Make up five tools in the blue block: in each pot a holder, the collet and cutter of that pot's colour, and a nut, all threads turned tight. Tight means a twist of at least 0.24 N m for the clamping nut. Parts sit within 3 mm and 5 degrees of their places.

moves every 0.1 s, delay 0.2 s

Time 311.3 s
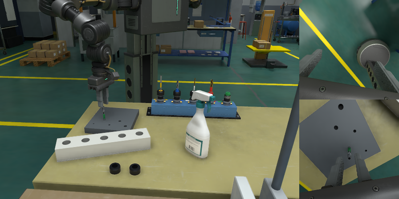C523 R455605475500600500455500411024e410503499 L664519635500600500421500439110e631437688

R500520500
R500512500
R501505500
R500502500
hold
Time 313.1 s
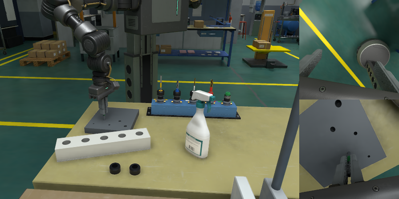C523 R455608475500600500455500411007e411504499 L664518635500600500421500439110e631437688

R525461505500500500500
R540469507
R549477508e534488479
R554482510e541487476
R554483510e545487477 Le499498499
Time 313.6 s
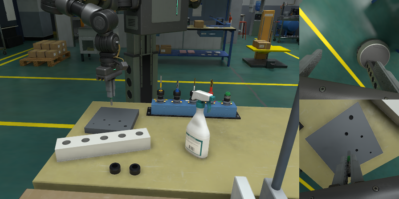C523 R469591478500600500455500411007e416498495 L664518635500600500421500439110e631437688

R554483510
R555483510
R555485510e552482484
R555483510e553478488
R554483510e554480492
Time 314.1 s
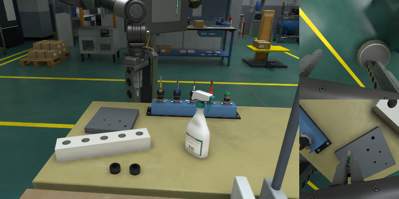C523 R493583482500600500455500411007e435494487 L664518635500600500421500439110e631436687

R553483511e552485495
R554483510e555479499
R554483510e554479502
R554483509e552483505
R555483510
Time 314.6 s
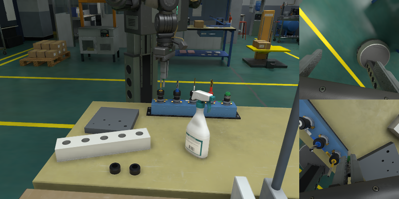C523 R523574488500600500455500411007e468481483 L664518635500600500421500439110e631436687

R554483510
R553483510
R553483510e549489516
R554484510e551482522
R554485510e550484525
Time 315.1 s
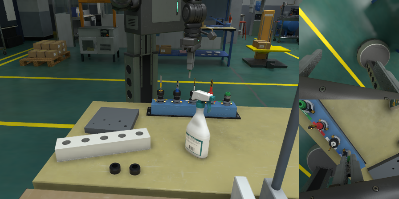C523 R551566493500600500455500411007e493476489 L664518635500600500421500439110e631436687

R555488510e550492527
R555497510e551503528
R553507509
R545519508
R537528506
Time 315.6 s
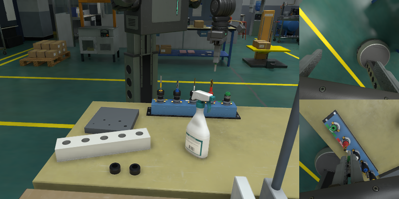C523 R578562498500600500455500411007e519474503 L664518635500600500421500439110e631436687

R527530504
R518527503
R509520501
R503513500
R501506500
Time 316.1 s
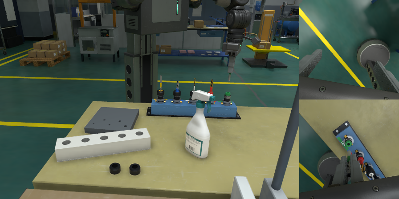C523 R591575500500600500455500411007e533485512 L664519635500600500421500439110e631436688

hold
hold
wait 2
R499500499
hold
hold
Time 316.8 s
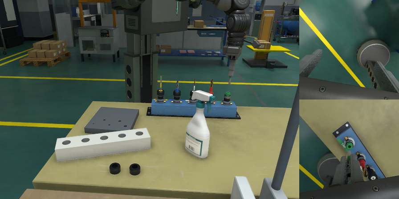C523 R592577500500600500455500411007e534487512 L664518635500600500421500439110e631436688

R499499500
hold
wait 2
R500504500
R500509501
R500517501
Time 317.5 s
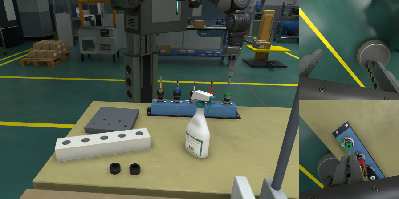C523 R591577500500600500455500411007e533486512 L664518635500600500421500439110e631436688

R500521500
R499521500
R500516499
R500514500
R500514500
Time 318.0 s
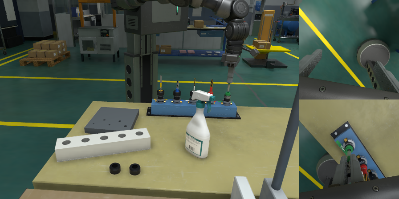C523 R591586500500600500455500411007e534493512 L664518635500600500421500439110e631436688

R500516500
R500518500
R500515500
R499510500
hold
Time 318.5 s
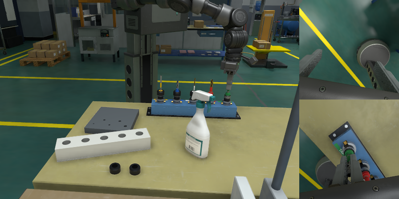C523 R591594500500600500455500411007e536499513 L664519635500600500421500439110e631436688

hold
hold
hold
R500501500500500500517
hold
hold
